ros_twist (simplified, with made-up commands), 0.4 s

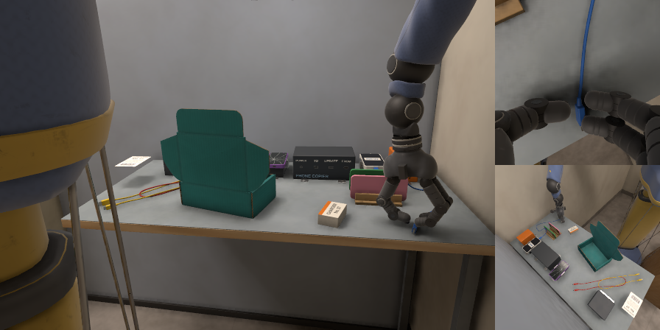R 45 -835 15, -14 -10 -98, -87 -47 17, 13, tips 0 -19 159, 15 17 160, -15 16 158. Base. Camera -478 -249 400, 90 -31 -31, -34 -94 -5

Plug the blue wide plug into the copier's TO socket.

twist: {linear: {x: -0.011, y: -0.009, z: -0.013}, angular: {x: 0.00, y: 0.00, z: 0.00}}
gripper: {position: 0.016}
thumb: {thumb_x: 0.000, thumb_y: 0.000, thumb_z: 0.000}
index: {index_x: 0.000, index_y: 0.000, index_z: 0.000}
middle: {middle_x: 0.000, middle_y: 0.003, middle_z: 0.003}
cmd_vel: {linear: {x: 0.000, y: 0.000}, angular: {z: 0.000}}
